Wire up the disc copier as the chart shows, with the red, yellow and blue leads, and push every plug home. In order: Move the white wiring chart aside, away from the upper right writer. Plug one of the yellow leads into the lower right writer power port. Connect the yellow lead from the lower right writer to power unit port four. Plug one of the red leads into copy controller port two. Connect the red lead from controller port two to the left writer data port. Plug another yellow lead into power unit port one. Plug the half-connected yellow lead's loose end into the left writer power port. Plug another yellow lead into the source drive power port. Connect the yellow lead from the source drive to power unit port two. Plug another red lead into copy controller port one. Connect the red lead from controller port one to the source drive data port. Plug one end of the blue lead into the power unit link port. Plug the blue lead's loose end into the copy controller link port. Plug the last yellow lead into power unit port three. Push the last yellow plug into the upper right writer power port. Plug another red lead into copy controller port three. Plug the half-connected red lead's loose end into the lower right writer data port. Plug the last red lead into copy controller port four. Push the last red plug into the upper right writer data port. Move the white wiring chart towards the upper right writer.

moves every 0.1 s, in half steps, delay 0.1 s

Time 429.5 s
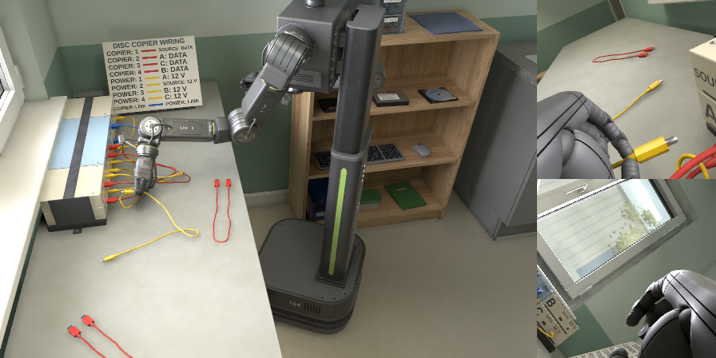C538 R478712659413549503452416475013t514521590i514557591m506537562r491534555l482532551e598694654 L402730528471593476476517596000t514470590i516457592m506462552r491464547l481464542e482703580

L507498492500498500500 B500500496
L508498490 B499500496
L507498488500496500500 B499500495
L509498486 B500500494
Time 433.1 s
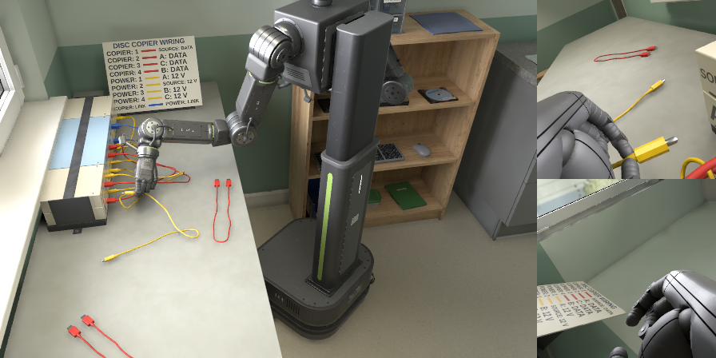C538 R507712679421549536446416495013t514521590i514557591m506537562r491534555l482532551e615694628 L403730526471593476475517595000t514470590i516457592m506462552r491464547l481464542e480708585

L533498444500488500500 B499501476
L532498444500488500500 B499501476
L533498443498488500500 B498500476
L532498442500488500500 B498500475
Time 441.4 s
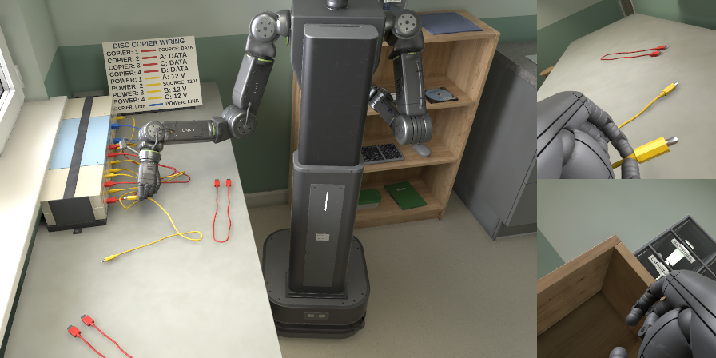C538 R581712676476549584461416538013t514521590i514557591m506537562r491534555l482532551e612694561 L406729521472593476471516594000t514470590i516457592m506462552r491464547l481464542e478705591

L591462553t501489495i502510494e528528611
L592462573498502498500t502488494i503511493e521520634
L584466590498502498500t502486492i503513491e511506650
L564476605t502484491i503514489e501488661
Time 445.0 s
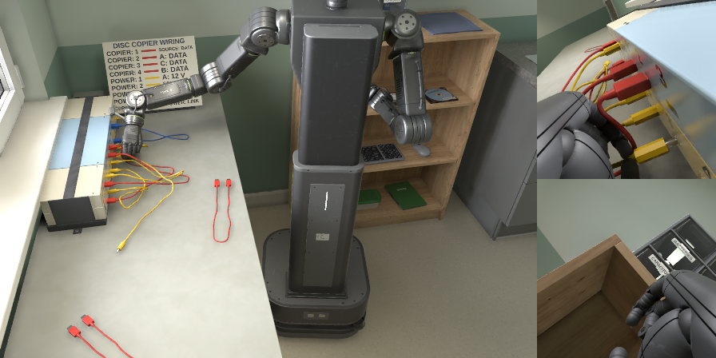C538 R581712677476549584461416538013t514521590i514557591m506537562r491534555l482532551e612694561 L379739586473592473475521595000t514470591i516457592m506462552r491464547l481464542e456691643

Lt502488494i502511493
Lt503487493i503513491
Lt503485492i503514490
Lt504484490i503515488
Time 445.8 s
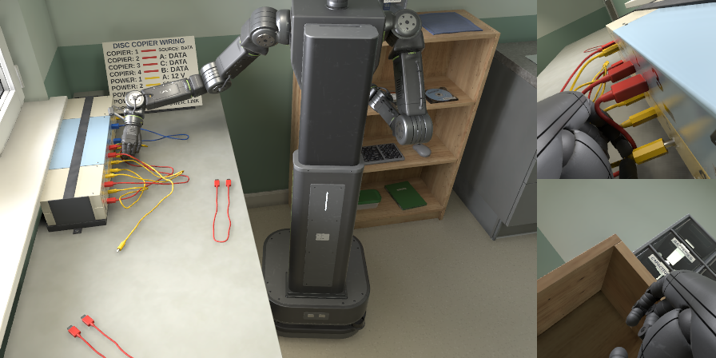C538 R581712677476549584461416538013t514521590i514557591m506537562r491534555l482532551e612694561 L378738586473592473475521595000t513469590i516457592m506462552r491464547l481464542e456691643

L495492511
L493492509
L491494505
L488496502
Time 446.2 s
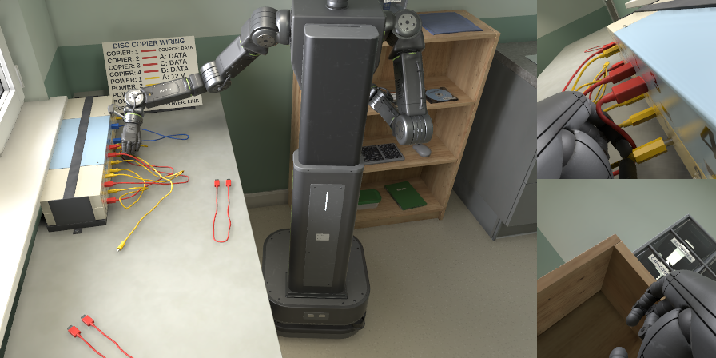C538 R582712677476549584461416538013t514521590i514557591m506537562r491534555l482532551e612694561 L378738587473592473475520595000t512469590i516457592m506462552r491464547l481464542e455690643

L486498500
L486498500
L484498500
L482498498
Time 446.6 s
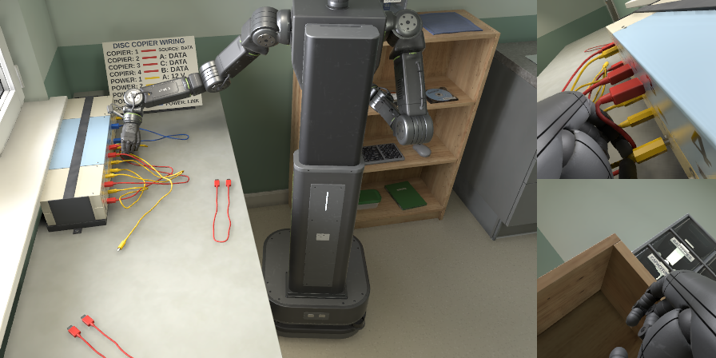C538 R582712677476549584462416538013t514521590i514557591m506537562r491534555l482532551e612694561 L377737588473592473475520595000t512469590i516457592m506462552r491464547l481464542e455690643

L480498499
L482498498
hold
hold
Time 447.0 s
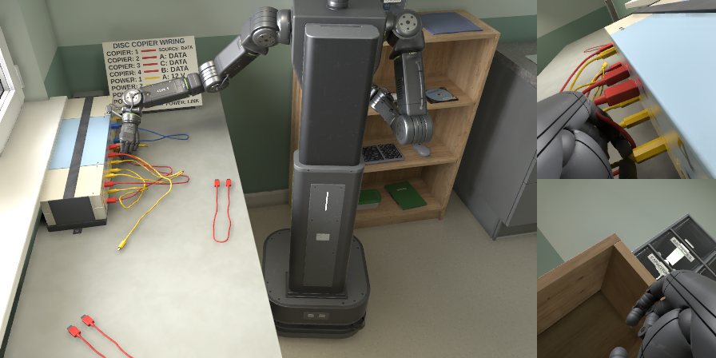C538 R582712677476549584462416538013t514521590i514557591m506537562r491534555l482532551e612694561 L376737587473592473474520595000t512468590i516457592m506462552r491464547l481464542e454689642

hold
L494498499i504517487m500500501l500501501
L504498499500500500500t504489493i503511492r500500501
Lt502500499i500497498m500501506r500502506l501501503
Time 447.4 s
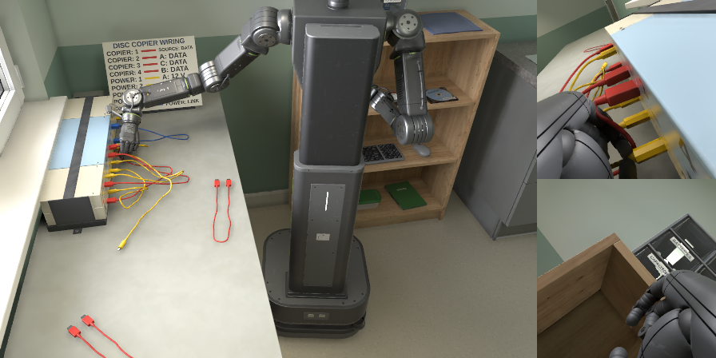C538 R582712677476549584462416538013t514521590i514557591m506537562r491534555l482532551e612694561 L376737587472592473474520595000t512468590i516457592m506462552r491464547l481465542e454690642

L504498501t502508500i499487499m500503507r500502505l501502506
L504496501t501510501i498486500m500501507r500501506l500501504
L506492501t500510501i498487500r500500504
L512486502t500504500i499492500m500499503r500500502l500500501
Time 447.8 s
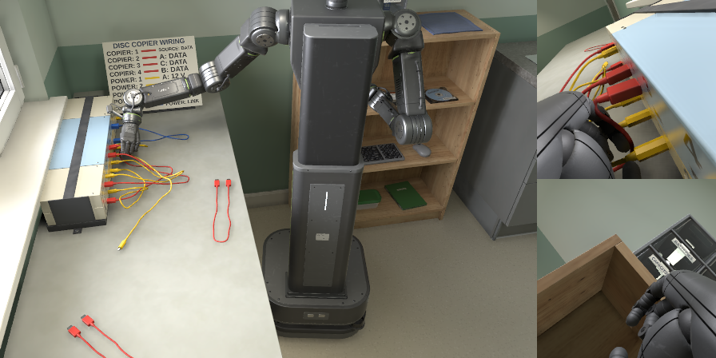C538 R581712677476549584461416538013t514521590i514557591m506537562r491534555l482532551e612694561 L376737588472592473474520594007t514475591i515446591m506464559r491466552l482467548e455690643

L521480505r500500502
L536478510i500499500r500500501l501500501
L546476512i500503501l501500501
L539458509e529494541
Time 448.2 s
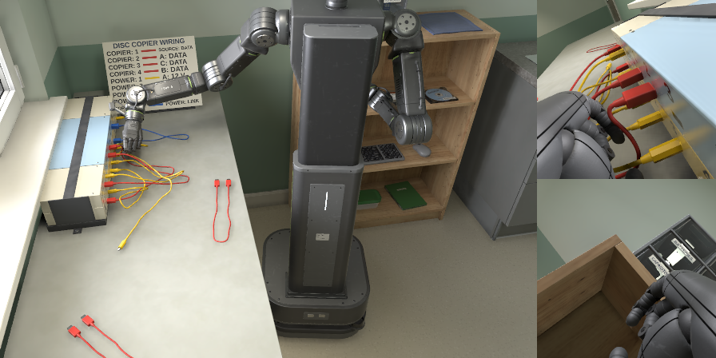C538 R581712677476549584461416538013t514521590i514557591m506537562r491534555l482532551e612694561 L380735589472592473474520595015t514479591i514439591m506463562r491466555l482467549e458690647

L527440507i500503500l500500501
L521424503
L523418503e503470542
L523426503e500462546
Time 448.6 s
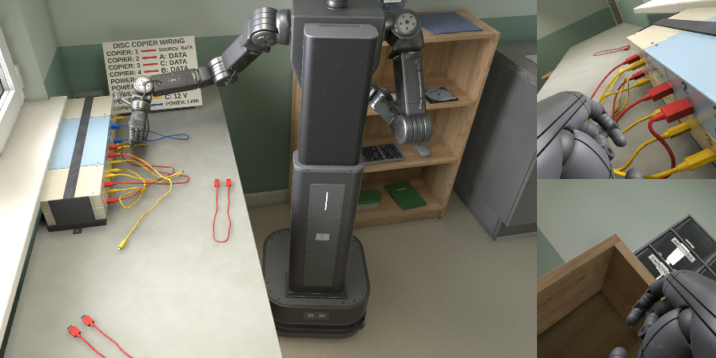C538 R581712677476549584461416538013t514521590i514557591m506537562r491534555l482532551e612694561 L386725590472592473475520595014t514479591i514442592m506463562r491466556l482467550e462689654

L520442501e499468538
L512466500
hold
hold
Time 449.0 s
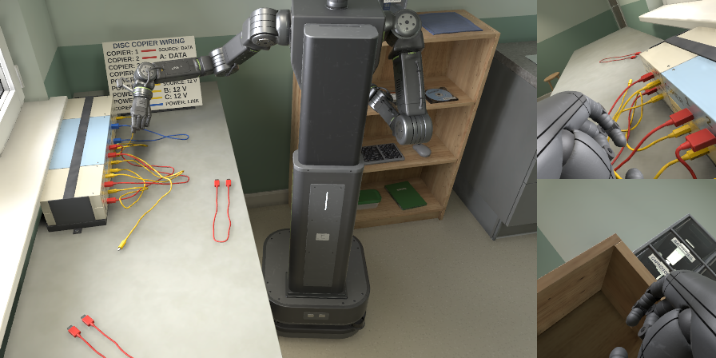C538 R581712677476549584461416538013t514521590i514557591m506537562r491534555l482532551e612694561 L389714591472592473475520595014t514479591i514442591m506463562r491466556l482467550e462683660

hold
hold
B499500501
B491499507
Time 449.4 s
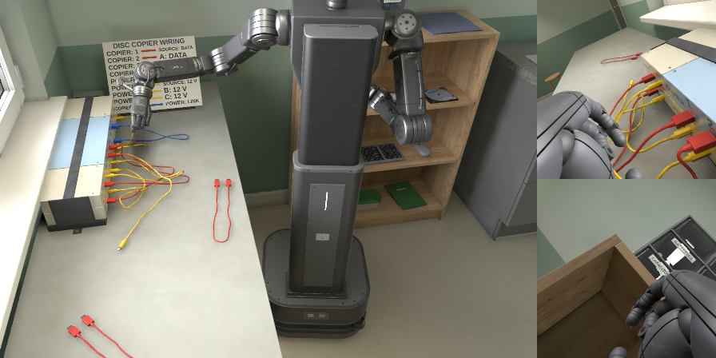C538 R581712677476549584461416538013t514521590i514557591m506537562r491534555l482532551e612694561 L389714591472592473474520595014t514479591i514442591m506463562r491466556l482467550e462683660

B478497519
B463495532
B452493541
L503498490 B446492546
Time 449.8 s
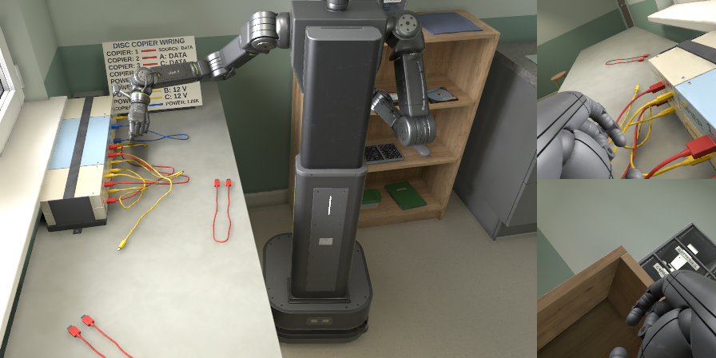C538 R578712671472550582459416537013t514521590i514557591m506537562r491534555l482532551e615694555 L390714574474592471469521593014t514479591i514442591m506463562r491466556l482467550e459683646

B447492546
B453493541
B464495531
B478497519
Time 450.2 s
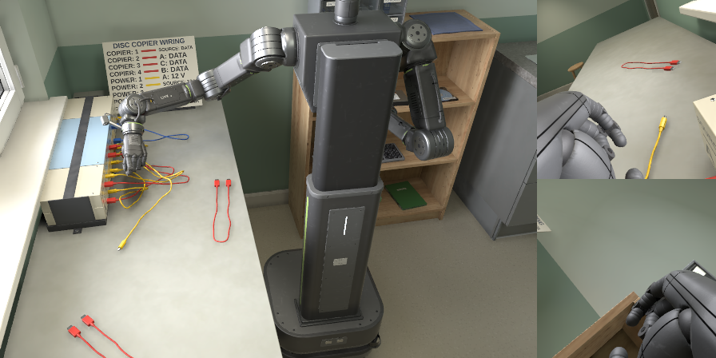C538 R571712649461549578455416530013t514521590i514557591m506537562r491534555l482532551e623694542 L398714528478592469457520588014t514479591i514442591m506463562r491466556l482467550e457683611

hold
hold
hold
hold
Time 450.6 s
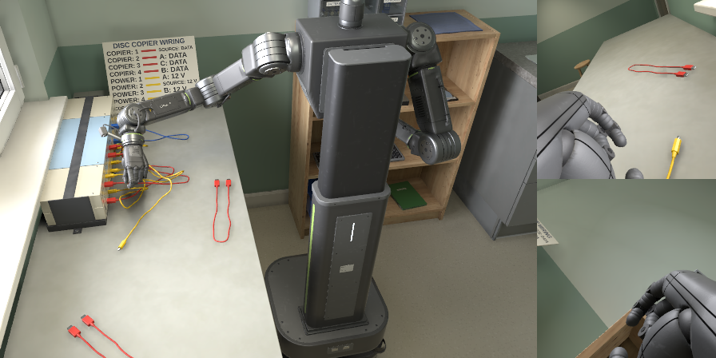C538 R569712644458549577454416529013t514521590i514557591m506537562r491534555l482532551e625694539 L401714518479592468454520587014t514479591i514442591m506463562r491466556l482467550e457683602

hold
hold
hold
hold
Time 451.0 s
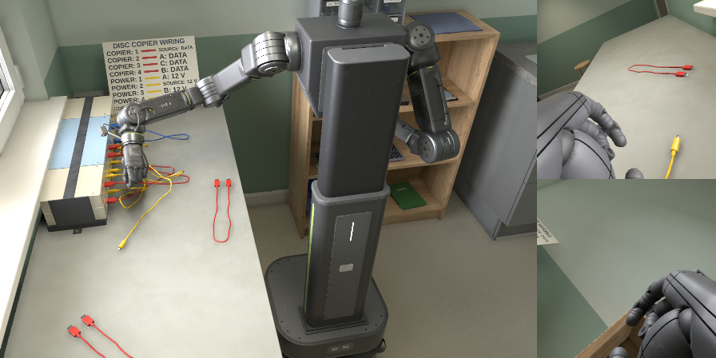C538 R569712644458549577454416529013t514521590i514557591m506537562r491534555l482532551e625694538 L400714518479592468454520587014t514479591i514442591m506463562r491466556l482467550e457683603

L502496484504492502500
L504500462507484507500
L504524436511474509500
L505554422513466511500
